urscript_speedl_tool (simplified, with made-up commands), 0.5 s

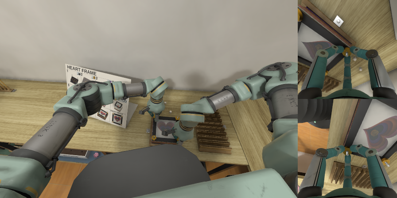R 152 597 235, -1 100 0, 28 1 96, 19, tips 0 -16 146, 15 8 146, -16 11 146. L 37 600 375, 0 100 0, -92 0 40, 19, tips 0 16 147, 16 -10 146, -15 -9 147. Base. Camera 666, 0 77 64, 100 0 0

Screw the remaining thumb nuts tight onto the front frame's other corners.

right: speedl(in_tool([-0.001, 0.000, 0.000, -0.01, 0.01, 2.19]), a=5)
right: rq_move(249)
right: set_thumb([0.000, 0.000, 0.000])
right: set_index([0.000, 0.002, 0.000])
right: set_middle([0.001, -0.004, -0.001])
left: speedl(in_tool([0.000, -0.001, 0.000, 0.00, 0.00, 2.18]), a=5)
left: rq_move(249)
left: set_thumb([0.000, 0.000, 0.000])
left: set_index([-0.002, 0.002, -0.002])
left: set_middle([0.002, 0.002, -0.004])
set_base([0.000, 0.000, 0.000])
